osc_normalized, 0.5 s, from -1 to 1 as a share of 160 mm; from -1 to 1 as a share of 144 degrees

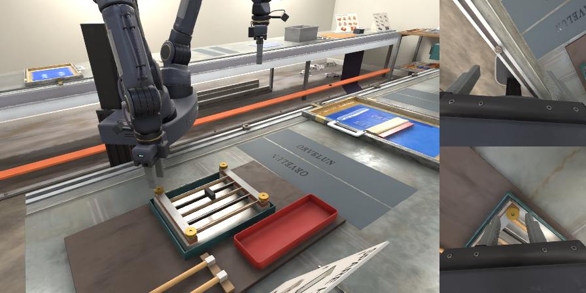R 172 -476 111, 0 1 -100, 7 100 1, 42. L 442 57 330, 0 0 -100, 0 -100 0, 110. Base. Camera 440 -1064 544, -13 87 -48, 99 13 -3

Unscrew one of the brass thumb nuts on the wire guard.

[0.006, 0.003, -0.133, 0.000, 0.000, 0.000, 0.24, 0.000, 0.000, 0.000, 0.000, 0.000, 0.000, -1.00, 0.000, 0.000, 0.000]
